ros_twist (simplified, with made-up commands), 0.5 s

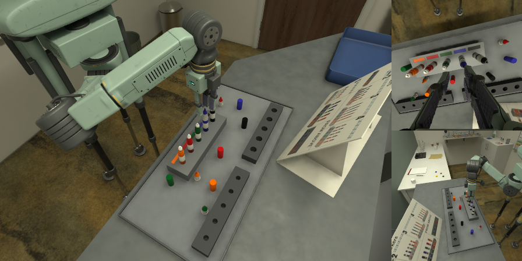R 584 107 182, -1 0 -100, 0 100 0, 29. Base. Camera 934 -261 707, -46 42 -78, 73 69 -5

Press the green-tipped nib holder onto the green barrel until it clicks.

twist: {linear: {x: 0.142, y: -0.162, z: -0.058}, angular: {x: 0.00, y: -0.01, z: 0.00}}
gripper: {position: 0.029}
cmd_vel: {linear: {x: 0.000, y: 0.000}, angular: {z: 0.000}}
